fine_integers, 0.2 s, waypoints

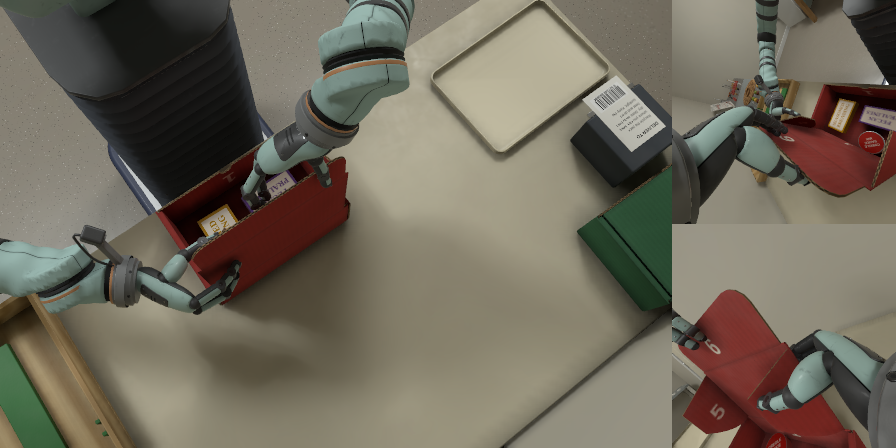R 526 -101 196, 1 98 -18, 100 -1 -1, 31, tips 12 2 104, 18 47 105, 3 44 106. L 525 11 294, 25 -2 -97, 33 94 7, 62, tips 11 -3 106, 17 -75 107, 4 -81 105. Base. Camera 747 -100 966, -23 18 -96, 59 80 1
52638,-10077,19614,-13529,-13262,-11221,3130,1223,188,10427,1757,4726,10537,326,4430,10570,52479,1111,29450,5041,28411,393,6220,1107,-337,10619,1723,-7522,10676,409,-8113,10544,0,0,0

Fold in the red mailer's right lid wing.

52651,-10105,19560,-13540,-13255,-11223,723,1374,2334,10275,1710,3574,10056,420,3718,10203,52432,1121,29376,5089,28391,444,6620,1301,-101,10522,1729,-7827,10626,309,-8064,10544,21,3,1
